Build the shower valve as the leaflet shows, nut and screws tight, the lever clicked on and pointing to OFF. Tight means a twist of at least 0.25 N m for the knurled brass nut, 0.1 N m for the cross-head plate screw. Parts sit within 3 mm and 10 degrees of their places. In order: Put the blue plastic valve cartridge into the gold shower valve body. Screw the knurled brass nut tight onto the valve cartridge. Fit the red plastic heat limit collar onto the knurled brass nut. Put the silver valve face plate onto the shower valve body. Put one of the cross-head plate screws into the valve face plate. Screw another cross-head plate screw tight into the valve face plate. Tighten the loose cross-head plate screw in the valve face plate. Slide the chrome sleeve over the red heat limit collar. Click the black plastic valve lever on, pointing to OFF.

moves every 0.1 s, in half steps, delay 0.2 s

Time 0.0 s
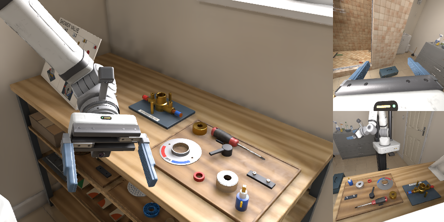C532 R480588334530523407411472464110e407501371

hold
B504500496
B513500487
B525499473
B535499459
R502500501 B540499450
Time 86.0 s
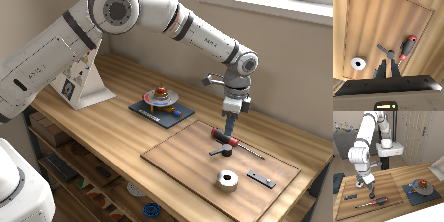C532 R545644442494600498527503596014e470541413

R559520420503428497500
R554518425503438495500
R547518436501454494500
R540514446501472496500
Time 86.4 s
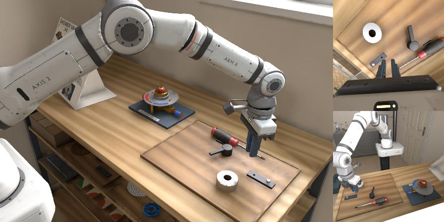C532 R558649424496600499473500596014e478548404

R533510459499486496500
R524508469
R513504481500500498500
R504502493
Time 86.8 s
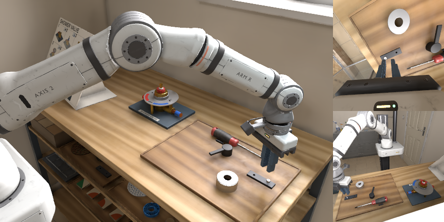C532 R566652413499600500456500590014e483554398

R500500498
hold
hold
R500508502500482500507
R500516502498464500500
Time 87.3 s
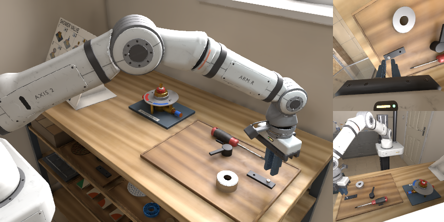C532 R568652412500600500456500590014e484556396

R498520500498452500500
R498520500500446498500
R500520500500448498500
R500518500500458500500
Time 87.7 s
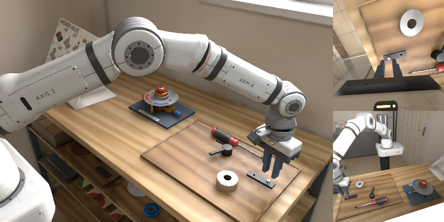C532 R568655412500600500437500578021e484557397

R500520500500476500500
R500522500
R500514500
hold
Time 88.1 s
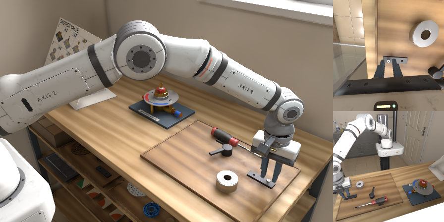C532 R567659412500600500417500556021e485559397

hold
hold
R500500500500500500479
hold
hold
